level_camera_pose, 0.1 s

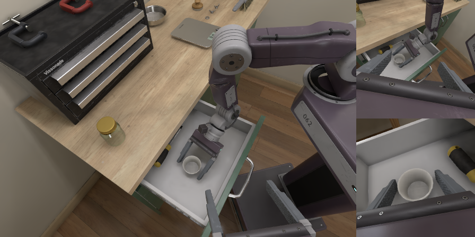R -1 728 230, -53 61 -58, -74 0 67, 89. L 95 403 74, -8 62 78, 99 -3 13, 110. Camera 1517, -5 85 53, 100 6 0
R500682307447561442426500567089 L524601268492562578599497513110

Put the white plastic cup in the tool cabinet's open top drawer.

R500682307447561442426500567092
